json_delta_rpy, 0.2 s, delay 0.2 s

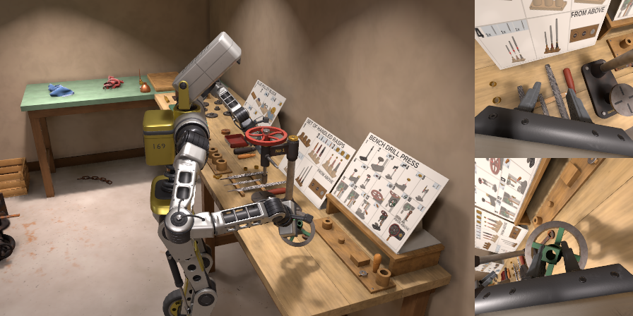R 398 -355 157, 55 48 -68, -10 -77 -63, 29. L 391 211 173, 51 -17 -84, -31 -95 0, 50. Base. Camera 14 -1520 1005, 13 89 -44, 99 -14 1

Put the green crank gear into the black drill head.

{"right": {"position": {"x": -4.1, "y": 42.7, "z": 32.2}, "rotation": {"roll": 12.0, "pitch": -6.4, "yaw": 6.6}, "grip": 0.00}}
